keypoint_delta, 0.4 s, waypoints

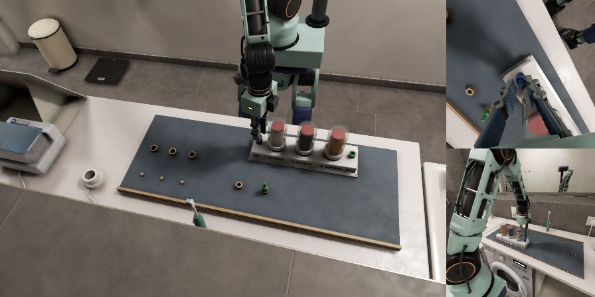R 37 804 631, 0 100 -1, 55 1 84, 22. Base. Camera 914, -8 81 58, 100 9 0

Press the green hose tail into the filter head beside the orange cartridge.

R500418488490500506513500498 B500500500
